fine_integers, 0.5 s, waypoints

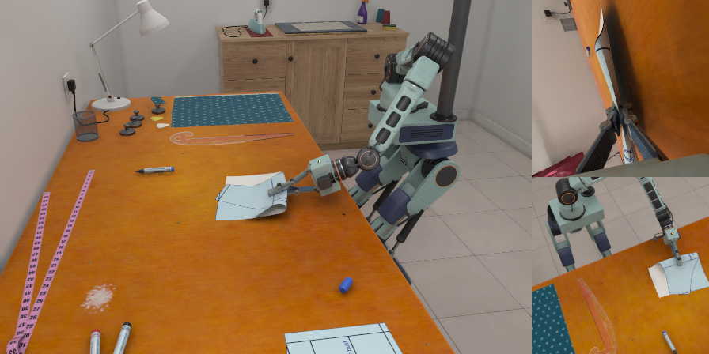R 562 397 25, 92 -15 -37, -37 6 -93, 1. Camera 801 1639 703, -15 -88 -44, -99 17 0
56180,39651,2502,-13863,16211,-10964,130

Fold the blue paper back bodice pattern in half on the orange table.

54749,39807,4662,-14750,17338,-9944,4951
